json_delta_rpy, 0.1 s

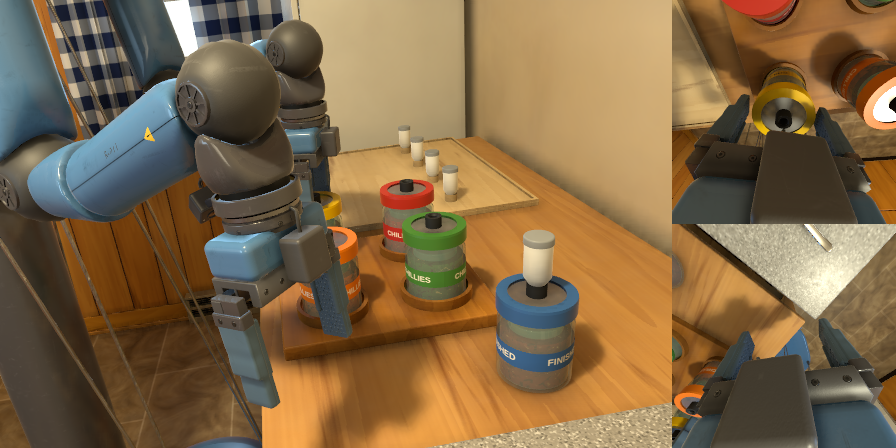R 370 -431 125, 11 -8 -99, -60 -80 0, 94. L 381 -57 115, 0 0 -100, -23 -97 0, 94. Base. Camera 416 -826 410, -1 92 -39, 99 -4 -10

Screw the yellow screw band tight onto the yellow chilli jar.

{"left": {"grip": 0.79}}
